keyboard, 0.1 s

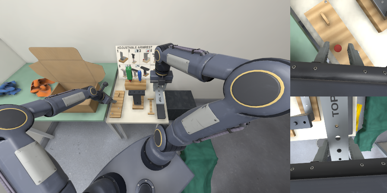R 81 447 387, 0 100 0, 100 0 0, 43. L -247 632 439, 33 86 38, 76 0 -65, 42. Base. Camera 697, 0 80 60, 100 0 0

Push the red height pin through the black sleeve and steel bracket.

R> x10 L> d1 f6
